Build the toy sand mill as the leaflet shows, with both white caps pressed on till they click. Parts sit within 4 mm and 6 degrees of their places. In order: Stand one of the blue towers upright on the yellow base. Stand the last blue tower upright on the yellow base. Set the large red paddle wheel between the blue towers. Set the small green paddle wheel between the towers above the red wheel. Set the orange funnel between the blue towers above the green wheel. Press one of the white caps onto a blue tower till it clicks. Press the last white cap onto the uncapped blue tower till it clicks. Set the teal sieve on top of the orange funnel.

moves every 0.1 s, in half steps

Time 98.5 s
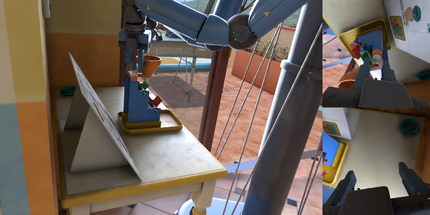C522 R472565554460582459430501572094e561536535 L485557471503598521402500517027e559516440

R449536505505530494500 L516456464503500513500
R452534505505534497500 L533466441505498522500
R458530504504534498500 L553486430505498519500
R461528504504534498500 L565504427504498514500
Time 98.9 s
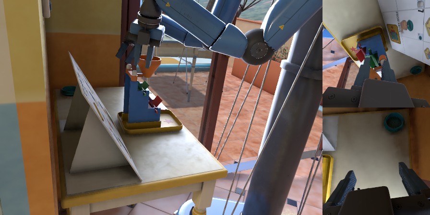C522 R462573555454584473450501587094e559536535 L493552458490597524402486516027e570525434

R459526505503536500500 L573516431502498510500
R460528508502536501500 L578522437501500506500
R460530508502534501500 L580526444499500504500
R458528507502534501500 L582528451
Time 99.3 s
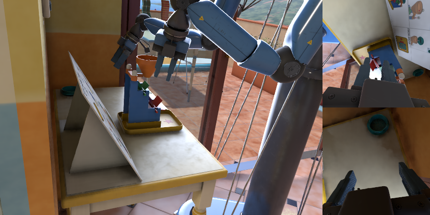C522 R452579557449585487475500597094e557535534 L510556445484596524403480515027e589534427

R458528507500534503500 L587530455500500500500
R456530506501534506500 L591530459
R454532506499534507500 L595528464500500497500
R451534506499532507500 L594528468499500494500
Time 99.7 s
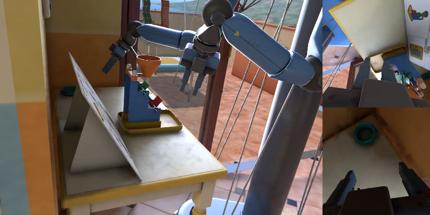C522 R444585558444583499497500600094e552534534 L528562437485596525403481515027e610537426

R452534505501526506500 L595530472498500493500
R456530503501518506500 L596530475496502492500
R469520503499510504500 L596528478498502490500
R483512502 L599528478498500490500
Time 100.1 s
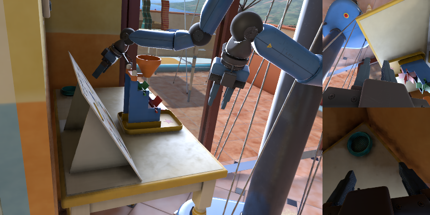C522 R434592559441581507512500599094e545532534 L552569430491597524402487516027e630536428

L600526479496500489500
R500500500 L600524479497502487500
L593522478497502487500
L582520477497502487500
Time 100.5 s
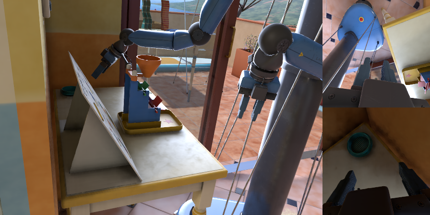C522 R434592559441581507512500599094e544532534 L573574425500598522402496517027e647531435

L558516480498502490500
L537510487498500493500
L516504493
hold
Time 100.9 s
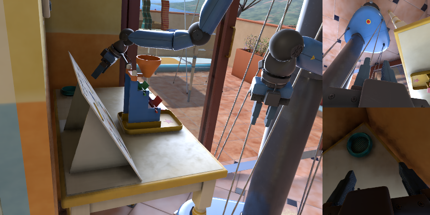C522 R433593559441581507512500599094e544532534 L580576423503598521402500517027e651529441

hold
B500499501
B499494505
B499485514
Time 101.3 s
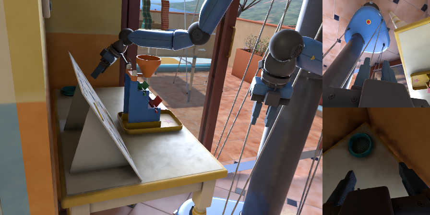C522 R433592558441581506511500599094e543532535 L580576423503598521401500517027e651529442

L500498503 B498474523
B497466529
B497460534
B498456538
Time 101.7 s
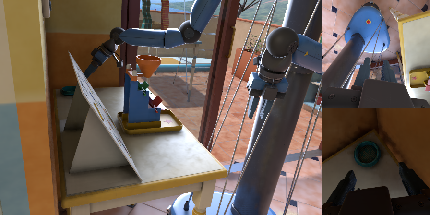C522 R421592556441581500501500600094e535532542 L581576436501598521400500507027e650529459

B497455540
B497457539
B498462535
B498468529
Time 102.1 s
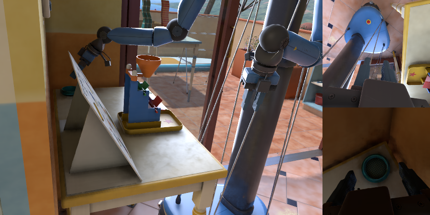C522 R407593551441581494490500599094e522532550 L580576450499598521400500495027e646529481

B498476522
B499485513
hold
hold
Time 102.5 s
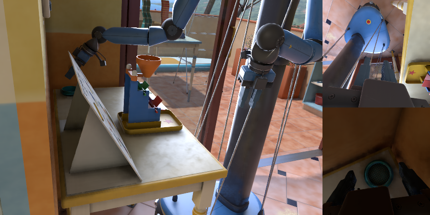C522 R403593549442581491486501599094e517532553 L579576455498598521400500492027e644529489

hold
hold
hold
hold
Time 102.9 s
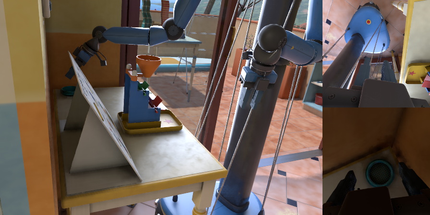C522 R404592548441581492486500599094e517532553 L580576453498598521400500492027e644529489

R497512503
R500520500
R502532501
R502540501
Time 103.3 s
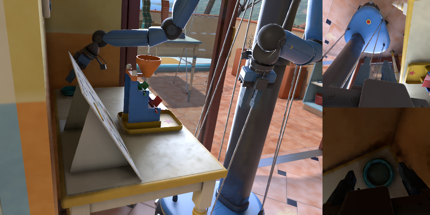C522 R404597549442581492486500599094e516531553 L580576454498598521400500492027e644529489

R502536501
R500526503
R499514502
hold
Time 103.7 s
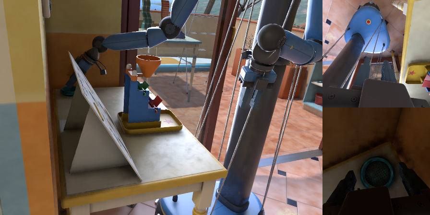C522 R404603549442581492486500599094e514530553 L580576454498598521400500492027e644529489

hold
hold
hold
hold
hold
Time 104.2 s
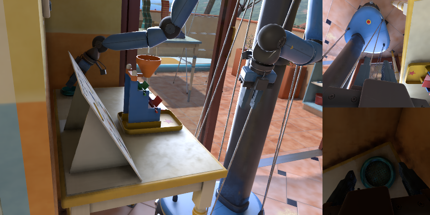C522 R404603549442581492486500599094e514530553 L580576454498598521400500492027e644529489

R500498500
hold
hold
hold
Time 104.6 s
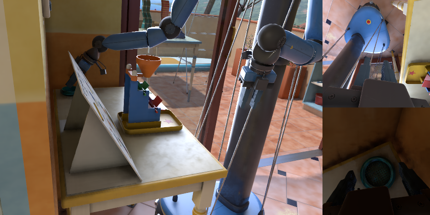C522 R404603549442581492486500599094e514530553 L580576454498598521400500492027e644529489

R498508499
R497516497
R493524496
R490528497
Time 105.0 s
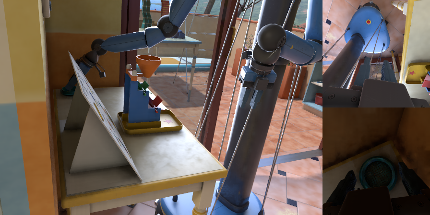C522 R403606549442581492486500599094e511529553 L580576454498598521400500492027e644529489

R491524498
R494516498
R497506500
hold
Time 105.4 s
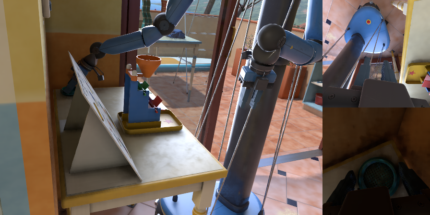C522 R401610548442581492486500599094e507527553 L580576454498598521400500492027e644529489

R502500501
R500500500500500500475
hold
hold
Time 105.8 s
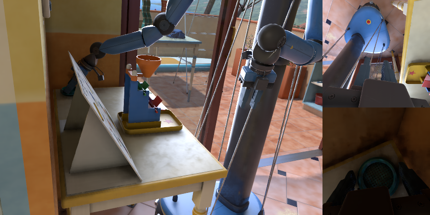C522 R401610549442581492486500599090e507527553 L580576454498598521400500492027e644529489

hold
hold
hold
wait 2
R505484497
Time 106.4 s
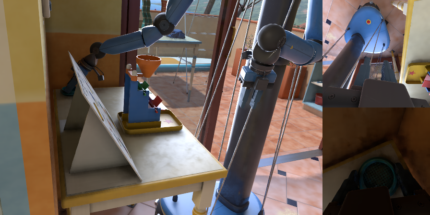C522 R401610549442581492486500599079e507527553 L580576454498598521400500492027e644529489

R511466493
R523444485
R536426475
R548418467
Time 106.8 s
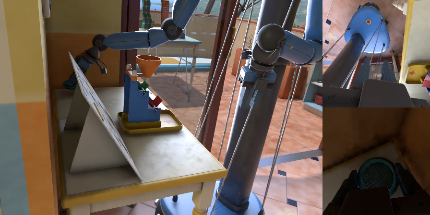C522 R405601546442581492486500599079e518532552 L580576454498598521400500492027e644529489

R553416464
R556418461
R557422459
R560426459
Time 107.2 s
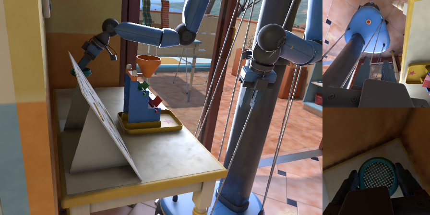C522 R417582538441581492487500599079e532536551 L580576454498598521400500492027e644529489

R561428457
R564428454498498499500
R568430452
R569434451500496500500
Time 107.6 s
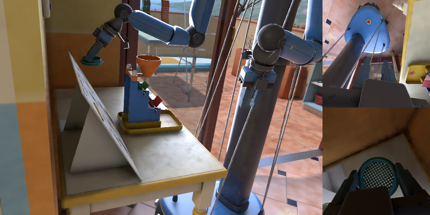C522 R433564527442581491486501599079e542537551 L580576454498598521400500492027e644529489

R570438449501494498500
R572442448500494497500
R573444446498494499500
R576448446500494500500
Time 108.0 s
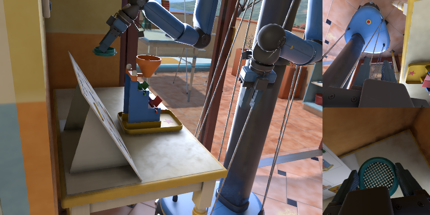C522 R449551516442581489482500598079e548538552 L580576454498598521400500492027e644529489

R577450444500492500500
R580456444498492499500
R582460441498492499500
R584468439500490500500
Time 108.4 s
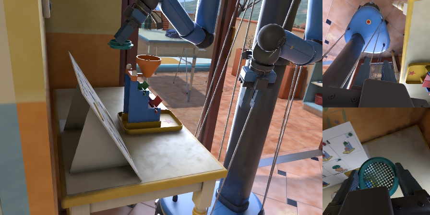C522 R467541503443581486477501597079e551537554 L580576454498598521400500492027e644529489

R584474439501490498500
R584484439500490497500
R580494441498490499500
R568508450500490500500
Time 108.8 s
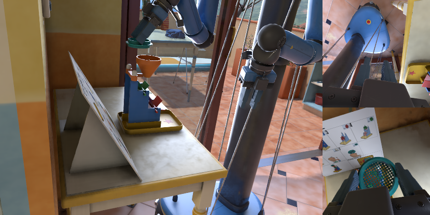C522 R485537490444581482470500595079e551537555 L580576454498598521400500492027e644529489

R553516461500492500500
R533520476498494499500
R515518489
R504512495
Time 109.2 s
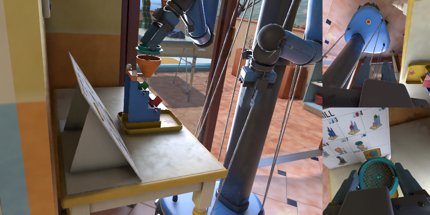C522 R492540485445581480466501594079e552537558 L580576454498598521400500492027e644529489

hold
hold
hold
R501502498
R501506498500500503500
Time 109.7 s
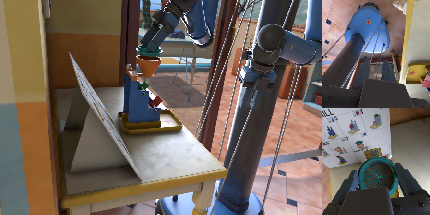C522 R493541484445581479466501594079e552537558 L580576454498598521400500492027e644529489

R501508498499500504500
R501508498497500503500
R500510500
R500510500499500502500
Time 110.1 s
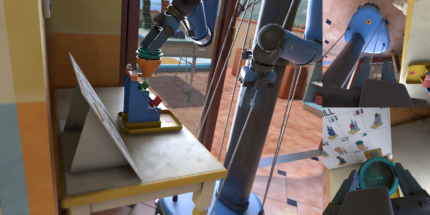C522 R493543484443580479466501594079e552537560 L580576454498598521400500492027e644529489

R500510500
R500510500
R500510500
R500510500
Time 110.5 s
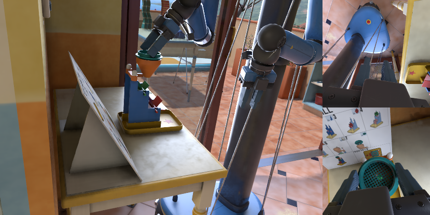C522 R493546484443579478466501594079e553537562 L580576454498598521400500492027e644529489

R500508500
hold
hold
R500500500500500500514
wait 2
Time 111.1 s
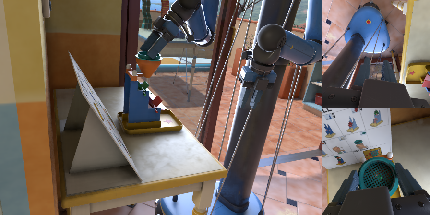C522 R493547484443579479466501594079e553537562 L580576454498598521400500492027e644529489

hold
hold
hold
hold
R503494500
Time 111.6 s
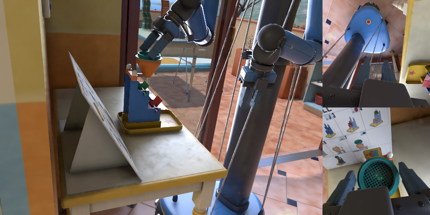C522 R493547484443579479466501594093e553537562 L580576454498598521400500492027e644529489

R506486502
R509476505
R510466503
R498450493
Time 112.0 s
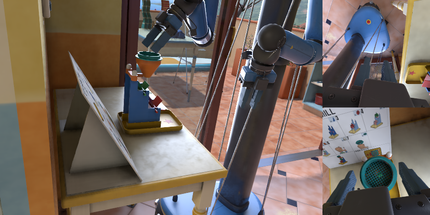C522 R495542485443579478466501594093e553537561 L580576454498598521400500492027e644529489

R484436484
R474434478
R469440477
R476456482
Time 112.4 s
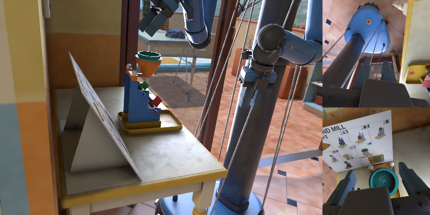C522 R489527480443579478466501594093e546537546 L580576454498598521400500492027e644529489

R485472490
R494486498
R500496500
hold
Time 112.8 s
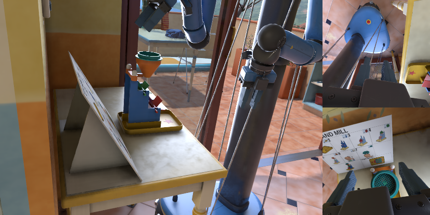C522 R488524479443579478466501594093e544537541 L580576454498598521400500492027e644529489

R500500500
hold
hold
hold
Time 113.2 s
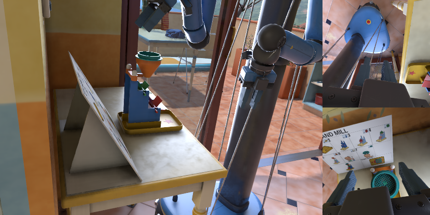C522 R488524479443579478466501594093e544537541 L580576454498598521400500492027e644529489

hold
hold
hold
hold
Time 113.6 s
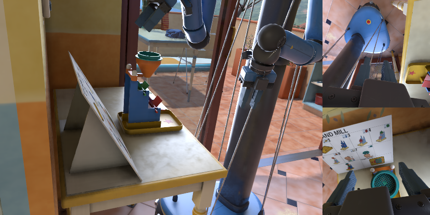C522 R488524479443579478466501594093e544537541 L580576454498598521400500492027e644529489

hold
hold
hold
hold
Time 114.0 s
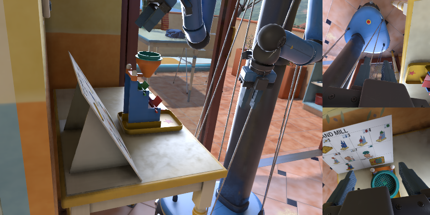C522 R488524479443579478466501594093e544537541 L580576454498598521400500492027e644529489

done
